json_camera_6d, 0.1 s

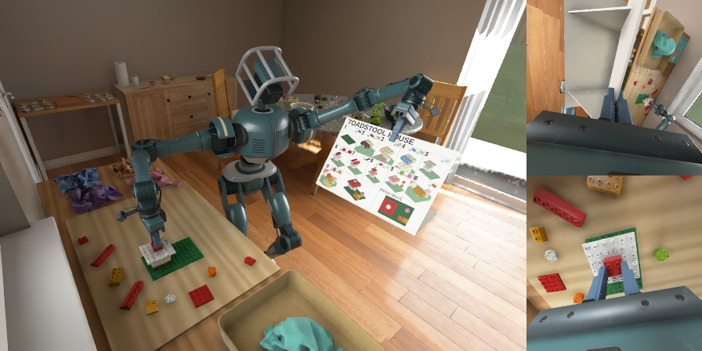R -372 228 1004, -4 86 50, -60 -42 68, 25. L 474 -134 1058, -40 91 14, -62 -16 -76, 3. Base. Camera 828, 3 -86 -50
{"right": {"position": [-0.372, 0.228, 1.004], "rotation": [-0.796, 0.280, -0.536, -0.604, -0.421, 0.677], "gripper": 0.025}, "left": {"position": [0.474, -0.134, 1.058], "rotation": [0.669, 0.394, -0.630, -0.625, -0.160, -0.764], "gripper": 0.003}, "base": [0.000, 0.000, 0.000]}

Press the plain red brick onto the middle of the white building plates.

{"right": {"position": [-0.372, 0.234, 1.007], "rotation": [-0.796, 0.279, -0.536, -0.604, -0.422, 0.676], "gripper": 0.013}, "left": {"position": [0.473, -0.134, 1.057], "rotation": [0.669, 0.394, -0.630, -0.623, -0.164, -0.765], "gripper": 0.000}, "base": [0.000, 0.000, 0.000]}
